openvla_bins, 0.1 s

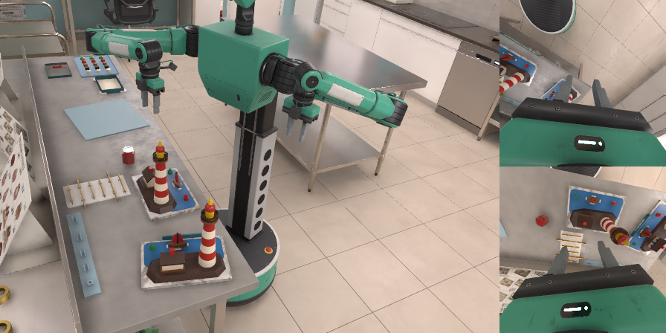R -365 -220 1522, -11 83 55, 72 45 -53, 58. L 154 -106 1379, -11 81 57, 77 43 -46, 40. Base. Camera 1085, 10 -82 -56

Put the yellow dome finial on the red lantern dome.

121 114 138 127 125 126 135 128 128 128 128 128 128 93 128 128 128
